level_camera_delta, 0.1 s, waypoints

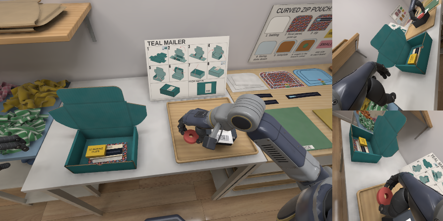R 87 473 298, -1 100 3, -76 -3 65, 46, tips 15 12 124, 24 73 125, 6 74 125, -10 43 56, -22 42 50. L -456 435 199, 5 93 37, -57 33 -75, 48, tips 15 -15 124, 24 -78 126, 7 -78 125, -10 -41 66, -21 -39 59. Base. Head -7 49. Camera 1411, 0 75 66, 100 0 0

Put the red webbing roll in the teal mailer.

R472498496500520500486t501520497i499491498m501490497r500500500l500500500 L500500500500500500501t500500500i500500500m500501500r500500500l500500500 B500499500 E501500
